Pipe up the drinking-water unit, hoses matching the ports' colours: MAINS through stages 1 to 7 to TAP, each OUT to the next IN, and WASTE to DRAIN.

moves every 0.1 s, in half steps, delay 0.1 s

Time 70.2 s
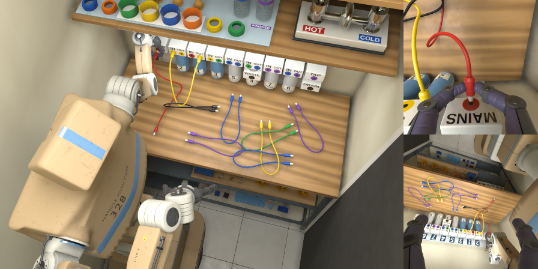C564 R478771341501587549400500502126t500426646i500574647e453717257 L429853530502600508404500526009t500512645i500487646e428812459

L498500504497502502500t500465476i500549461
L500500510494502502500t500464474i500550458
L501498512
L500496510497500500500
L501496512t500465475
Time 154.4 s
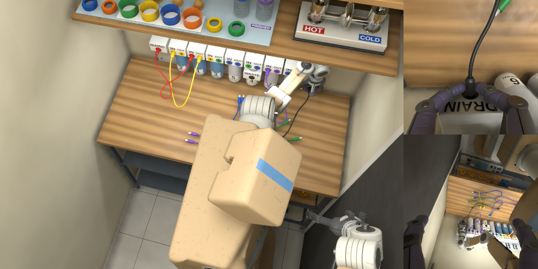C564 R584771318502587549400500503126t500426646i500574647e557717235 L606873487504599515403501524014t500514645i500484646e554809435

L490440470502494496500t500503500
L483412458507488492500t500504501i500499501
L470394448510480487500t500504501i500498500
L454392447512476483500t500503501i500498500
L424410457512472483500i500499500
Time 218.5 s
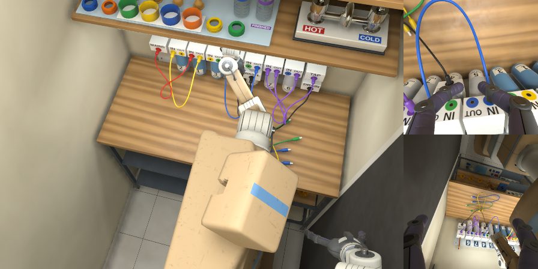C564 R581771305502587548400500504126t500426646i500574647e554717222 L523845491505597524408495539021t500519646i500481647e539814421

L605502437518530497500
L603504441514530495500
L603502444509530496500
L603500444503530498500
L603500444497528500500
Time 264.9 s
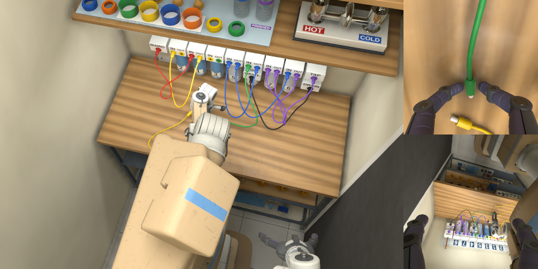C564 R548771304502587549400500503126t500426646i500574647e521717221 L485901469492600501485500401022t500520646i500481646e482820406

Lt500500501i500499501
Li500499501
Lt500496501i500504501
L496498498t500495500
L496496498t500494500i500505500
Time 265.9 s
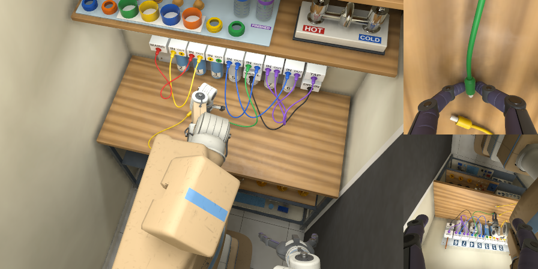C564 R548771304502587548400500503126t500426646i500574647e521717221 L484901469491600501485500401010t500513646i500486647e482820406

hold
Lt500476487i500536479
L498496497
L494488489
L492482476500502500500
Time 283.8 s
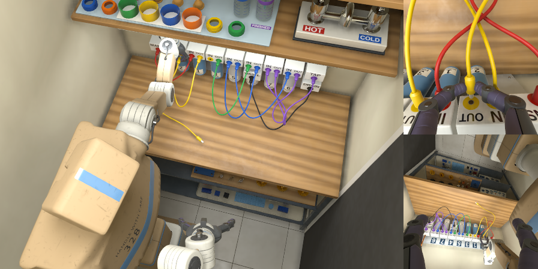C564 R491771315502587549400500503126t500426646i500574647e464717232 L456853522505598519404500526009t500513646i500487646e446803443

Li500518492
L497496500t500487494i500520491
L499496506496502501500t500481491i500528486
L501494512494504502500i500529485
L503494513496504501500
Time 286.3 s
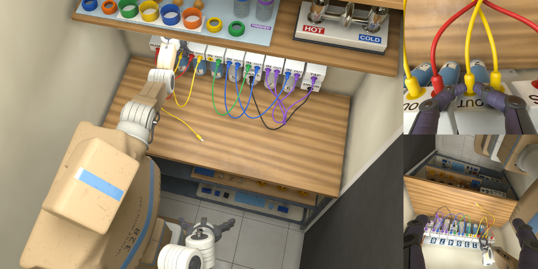C564 R491771315502587548400500503126t500426646i500574647e464717232 L458852528505599516404500529006t500511644i500488646e448793451

L498498497t500488494i500520491
Lt500501500i500499500
L498494497t500503500i500497500
L496484491t500504500i500496500
L494470479500502500500
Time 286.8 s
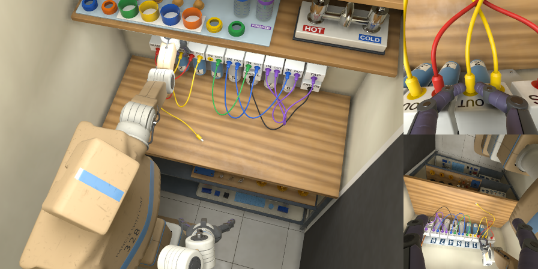C564 R491771315502587548400500503126t500426646i500574647e464717232 L458851527505599515404500529015t500515645i500484646e447794451

L491462449498514501500i500497500
L494464419497528502500t500502501
L521490406495544504500t500503501i500498500
L554516413494556505500
L584524428492564503500
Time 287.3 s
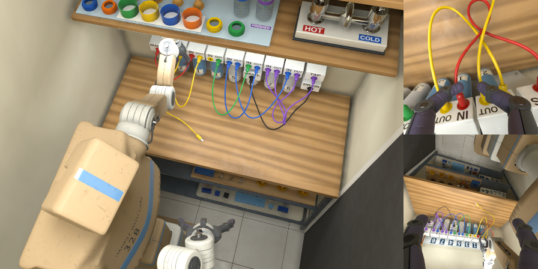C564 R491771315502587548400500503126t500426646i500574647e464717232 L465848508506599511420498560021t500519646i500481646e449808438

L595520447491566502500
L596514451492570499500t500501500
L585510447493572498500
L564514429495574496500
L534522413496572495500
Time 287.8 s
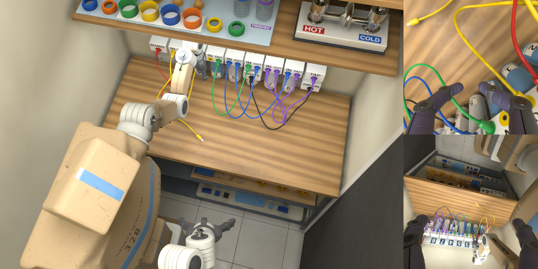C564 R491771315502587548400500503126t500426646i500574647e464717232 L486853495509600501465502594022t500520646i500481646e460810431

L507536407495572494500
L486546410494572492500
L477554414496570491500e502530433
L474560417497570490500
L473564412497570490500e504520434
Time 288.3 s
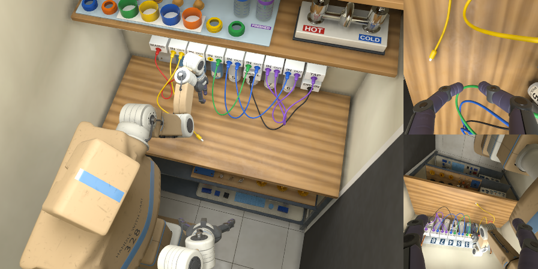C564 R491771315502587548400500503126t500426646i500574647e464717232 L483868469514598490536505593022t500520646i500481646e463819412

L472566408497566490500e514512439
L471562406499560488500e522504450
L472562408500552490500e521500461
L477560424500538493500e497506472
L484558449499526496500
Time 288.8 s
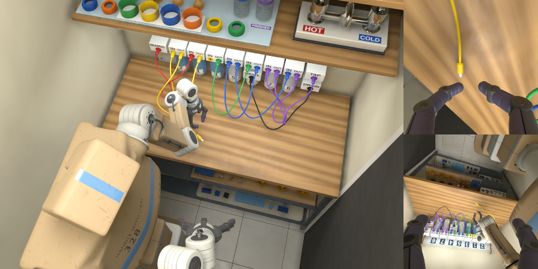C564 R491771315502587548400500503126t500426646i500574647e464717232 L478883448516597483572501570022t500520646i500481646e466820399

L487546473
L493528490
L496514495
hold
hold
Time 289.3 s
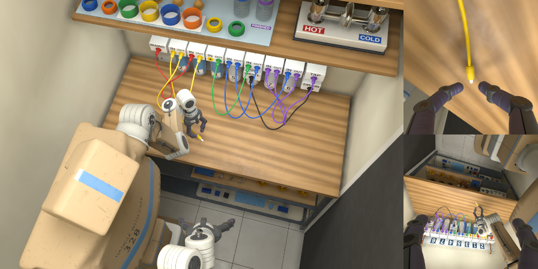C564 R491771315502587548400500503126t500426646i500574647e464717232 L477891444515597482575500566022t500520646i500481646e458823398

hold
L499504498
L499514498500498497500
L499524498500496497500
L499532498502494499500e448510515
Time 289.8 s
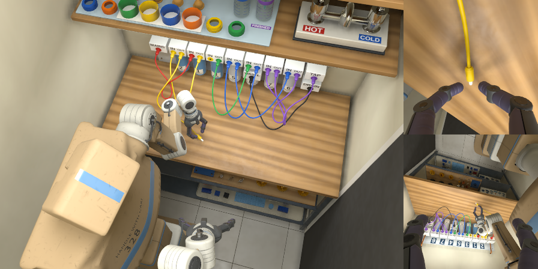C564 R491771315502587549400500503126t500426646i500574647e464717232 L477895444517597482574500567022t500520646i500481646e454824399

L500532497500494500500e446508519
L498526497e457502516
L496516498e471500512
L496508498e482502509
L499502498
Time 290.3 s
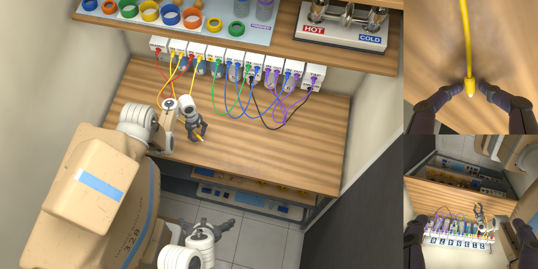C564 R491771315502587549400500503126t500426646i500574647e464717232 L477901444517597482573500568022t500520645i500481646e444825403

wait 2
Lt500497501i500504501
hold
Lt500496500
Lt500494500i500506500
Li500506500
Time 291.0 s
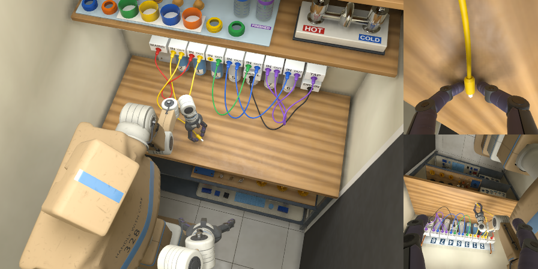C564 R491771315502587549400500503126t500426646i500574647e464717232 L477901444517597482573500568015t500515646i500483647e444825403

Lt500495500i500506500
Lt500495498i500508497
Lt500486493i500522489
Lt500478487i500534480
Lt500476486i500536478
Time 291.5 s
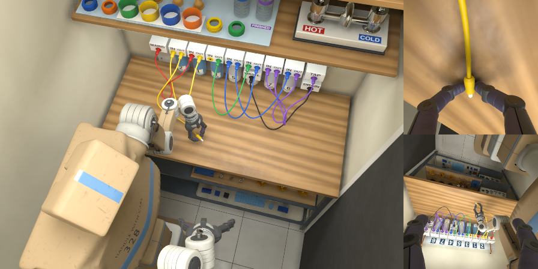C564 R491771315502587548400500503126t500426646i500574647e464717232 L477901444517597482573500568009t500512645i500486646e444825403

L496496498
L496480498i500535479
L498460501502498499500t500479489i500532482
L502430509501482502500t500483492i500528486e592488472
L502408516502464506500t500481490i500531483e616476461
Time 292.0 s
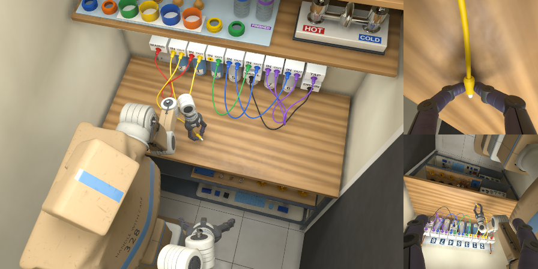C564 R491771315502587548400500503126t500426646i500574647e464717232 L478893446518597484569499572009t500511645i500486646e454824400

L503408528501446512500t500478488i500534480e591474478
L505414549503434513500t500477487i500535479e551482504
L507424565504426512500
L508436570504424509500
L508442570506422505500
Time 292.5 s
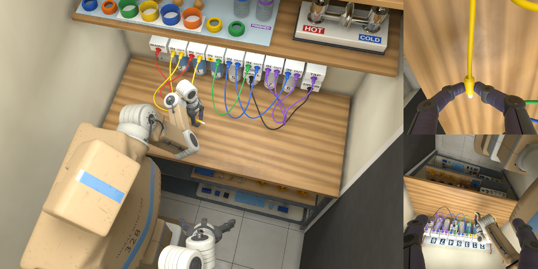C564 R491771315502587548400500503126t500426646i500574647e464717232 L479875457515599495525501597009t500511645i500486646e467820400

L510442565507420502500t500479489i500532482
L510442563507420500500i500534481
L510444563509422498500i500532482
L510446565509422496500t500485493i500524488
L510448568510422493500t500489495i500519492
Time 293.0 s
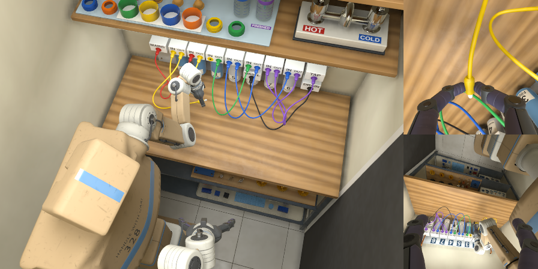C564 R491771315502587549400500503126t500426646i500574647e464717232 L483859477511599513449495586009t500512645i500486646e463820410

L511452577510424490500t500490496i500517493
L512458581509426488500
L515464589509430486500t500488495i500519492
L517474595509438486500t500485493i500522490
L518490589507458490500t500483491i500526487
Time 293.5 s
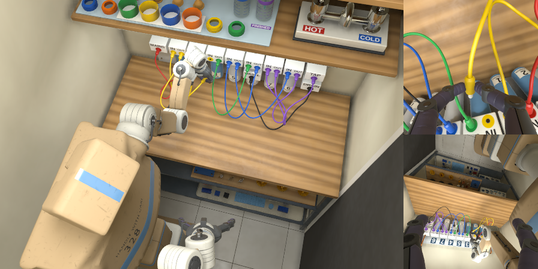C564 R491771315502587549400500503126t500426646i500574647e464717232 L487850498508596525409497542010t500512646i500486646e456814428

L517504575505476494500t500480490i500529485
L512512551t500478488i500532482
L505514526503498498500t500476487i500535479
L500506510502500499500
Lt500479489i500532482
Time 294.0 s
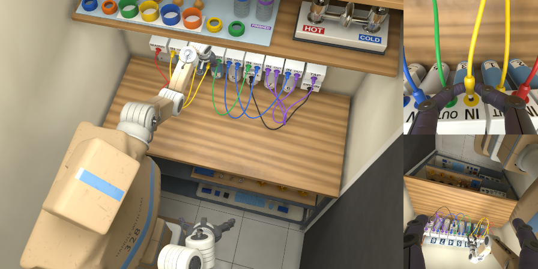C564 R491771315502587549400500503126t500426646i500574647e464717232 L490853513507595529404499526009t500512645i500486646e454807437

Lt500485493i500524489
L498498497t500490496i500517493
hold
hold
L498496504493500500500t500487494i500520491
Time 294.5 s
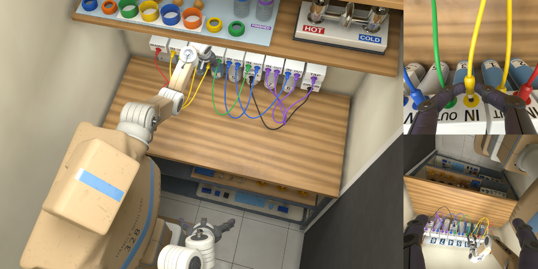C564 R491771315502587548400500503126t500426646i500574647e464717232 L490853513507595529404499526010t500513646i500486646e454807437

L499494511484500502500t500482491i500527487
L501494514t500479489i500530484
L500494513
L500496513t500481491i500528486
L500494510
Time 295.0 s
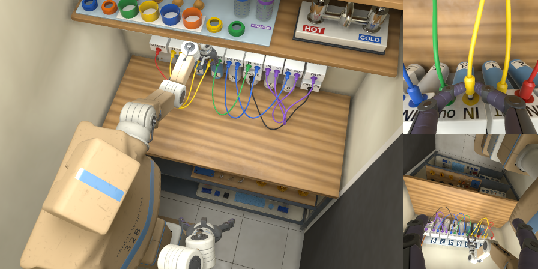C564 R491771315502587548400500503126t500426646i500574647e464717232 L491853516506597522404500526009t500512645i500486646e456801443

L500494507t500480489i500531483
Lt500476486i500536478
Lt500472483i500540473
Lt500469480i500544468
Lt500466477i500548462
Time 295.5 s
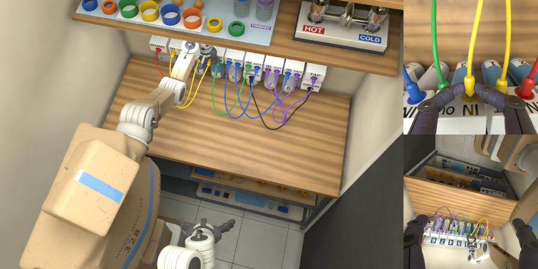C564 R491771315502587549400500503126t500426646i500574647e464717232 L491853517506597522404500527008t500511645i500486646e457799444

Lt500464474i500551457
hold
hold
L499494506
L501494512
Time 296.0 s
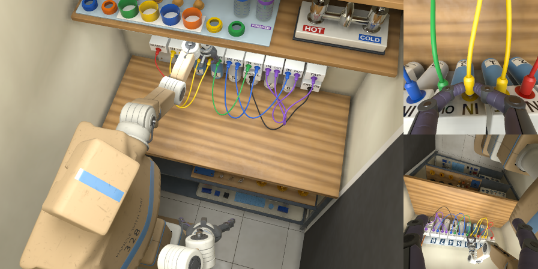C564 R491771315502587548400500503126t500426646i500574647e464717232 L491853517506597522404500527008t500510644i500486646e457799445

L502494516
L504496522
L507496525502500499500
L506496528
L504494522
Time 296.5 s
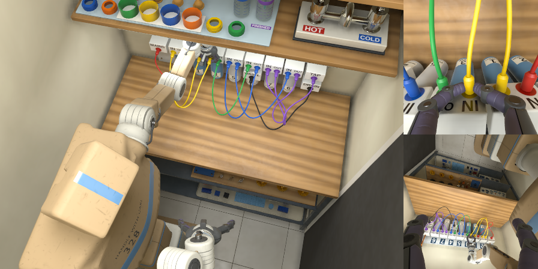C564 R491771314502587549400500503126t500426646i500574647e464717232 L492853519505598520404499527008t500510644i500486646e458794448

hold
L504494512
L500494503
L498494497
L495494494
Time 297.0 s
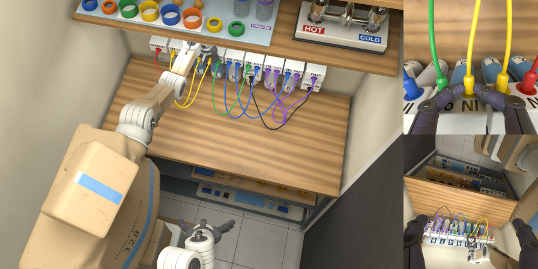C564 R491771315502587548400500503126t500426646i500574647e464717232 L491853519506597521404500527008t500510644i500486646e457797447

L495494494
hold
Lt500466477i500550460
Lt500471482i500545468
Lt500479489i500533481
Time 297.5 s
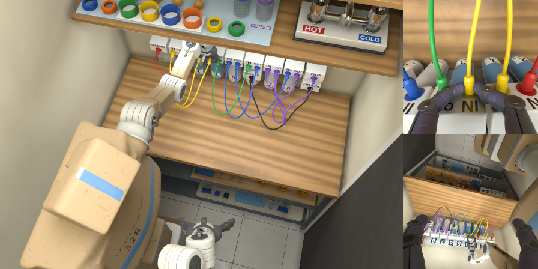C564 R491771315502587548400500503126t500426646i500574647e464717232 L491853519506597522404500527008t500511645i500486646e457798446

L496494495t500493497i500513496
L498494497t500501500i500499500
Lt500503500i500497500
L498492497t500504499i500496499
L496484491t500518500i500484499
L494476479502500499500t500519501i500483500
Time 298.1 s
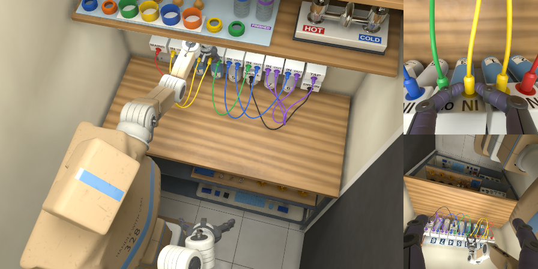C564 R491771315502587549400500503126t500426646i500574647e464717232 L491852519506597522404500527017t500516645i500482646e457798445

L488464449508500497500i500488500
L484456419515500496500
L486460393524500495500
L495468375530500492500
L505474368533500490500
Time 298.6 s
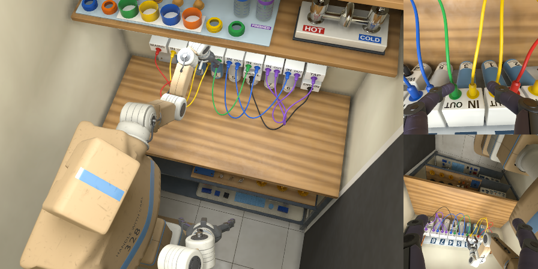C564 R491771315502587548400500503126t500426646i500574647e464717232 L489843497510592538404500527049t500533646i500467646e454817422

L513474372533500490500
L518474378531500491500e400526448
L519476380528502491500e399506489
L515482395520502493500e428496508
L511486413509502496500e468494507
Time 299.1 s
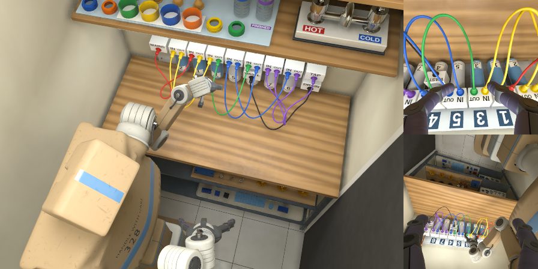C564 R491771315502587548400500503126t500426646i500574647e464717232 L494837469516578560404499526049t500533646i500467646e431823411

L511488441e497498500
L506492462e506502495
L501494482500500500500e508504494
Le505502496
hold
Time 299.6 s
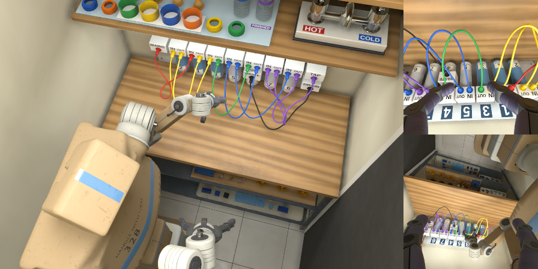C564 R491771315502587548400500503126t500426646i500574647e464717232 L496835458517576563404500527049t500533646i500467646e431823411

hold
B500499500
B500491500
B499479500
B499470500
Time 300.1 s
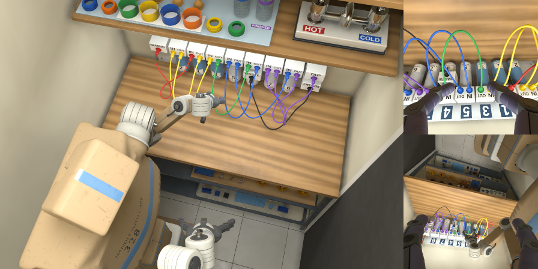C564 R491771314502588548400500503126t500426646i500574647e463717228 L495835457517577562404500527049t500533646i500467646e430823407

B499472500
B500484500
hold
hold
hold
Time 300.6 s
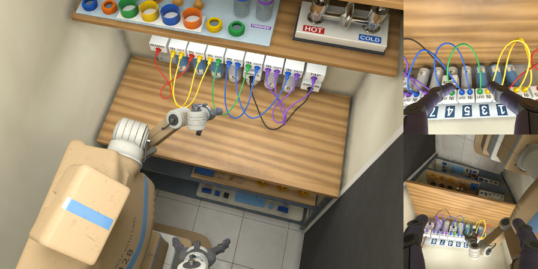C564 R488771302502587549400500504126t500426646i500574647e461717222 L492834446517576563404499527049t500533646i500467646e428823400

hold
hold
hold
hold
hold
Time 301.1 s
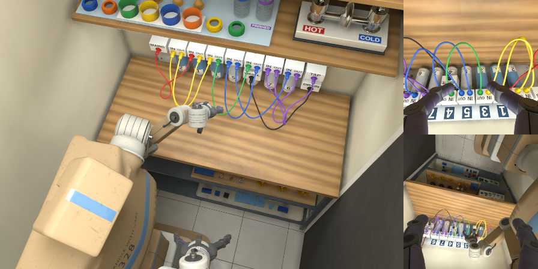C564 R488771303502587549400500503126t500426646i500574647e461717221 L493834447517576563404500527049t500533646i500467646e428823400

hold
hold
hold
hold
hold
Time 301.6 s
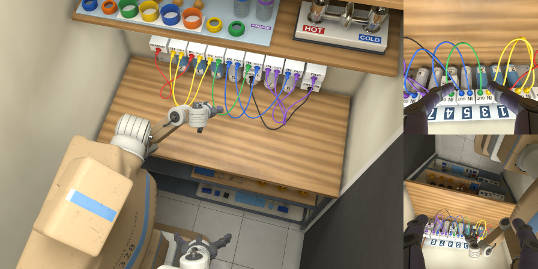C564 R488771304502587548400500503126t500426646i500574647e461717221 L493835448517576562404500527049t500533646i500467646e428823400

hold
hold
hold
hold
hold
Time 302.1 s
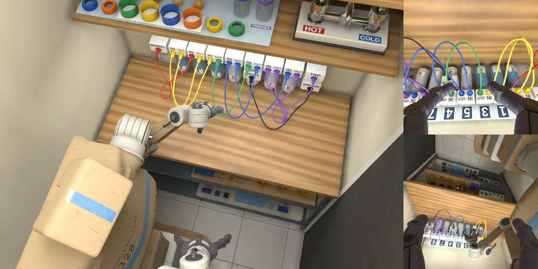C564 R488771304502587548400500503126t500426646i500574647e461717221 L493835448517576562404500527049t500533646i500467646e428823400

hold
hold
hold
hold
hold
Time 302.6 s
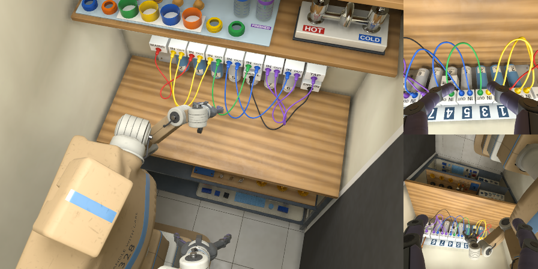C564 R488771304502587548400500503126t500426646i500574647e461717221 L493835447517576562404500527049t500533646i500467646e428823400

done
